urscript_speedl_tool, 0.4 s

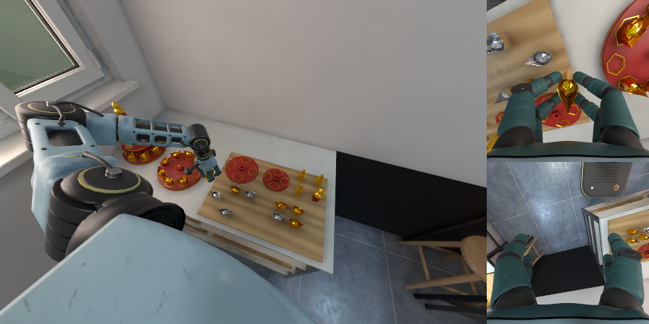R 444 334 -90, 0 100 1, -81 0 59, 112, tips 19 -66 131, 19 66 131, -19 66 131, -19 -66 131. L -145 585 385, 0 100 0, -76 0 65, 15, tips 19 15 131, 19 -16 131, -19 -15 131, -19 15 131. Base. Head 36 52. Camera 1454, 0 79 62, 100 0 0

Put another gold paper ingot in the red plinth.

speedl(in_tool([-0.001, 0.000, 0.000, 0.00, 0.00, 0.00]), a=5) # right
rq_move(0) # right
set_thumb([0.000, 0.000, 0.000]) # right
set_index([0.000, 0.000, 0.000]) # right
set_middle([0.000, 0.000, 0.000]) # right
set_ring([0.000, 0.000, 0.000]) # right
speedl(in_tool([0.003, 0.196, 0.067, 0.01, -0.01, -0.59]), a=5) # left
rq_move(226) # left
set_thumb([0.000, 0.000, 0.000]) # left
set_index([0.000, 0.000, 0.000]) # left
set_middle([0.000, 0.000, 0.000]) # left
set_ring([0.000, 0.000, 0.000]) # left
set_base([0.000, 0.000, 0.000])
set_head([0.00, 0.00])
